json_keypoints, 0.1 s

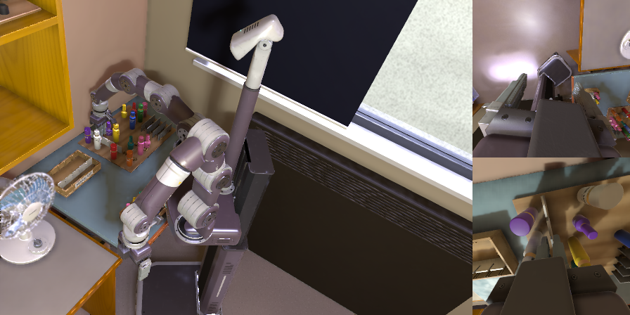R 446 -526 77, 0 -1 -100, -55 -83 1, 11. L 252 331 355, 1 1 -100, 59 -81 0, 94. Base. Camera 246 931 1426, -24 -69 -69, -97 12 21
{"right": {"points": [445.4, -524.6, 197.1, 454.3, -512.7, 77.0, 437.0, -538.7, 77.2]}, "left": {"points": [250.1, 330.5, 474.9, 285.1, 285.0, 355.1, 218.2, 377.3, 354.7]}, "base": [0.0, 0.0, 0.000]}

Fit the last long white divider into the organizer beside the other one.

{"right": {"points": [445.7, -523.2, 196.7, 454.6, -511.3, 76.6, 437.3, -537.4, 76.8]}, "left": {"points": [250.1, 330.6, 474.9, 285.2, 285.0, 355.1, 218.3, 377.3, 354.6]}, "base": [0.1, 0.0, 0.000]}
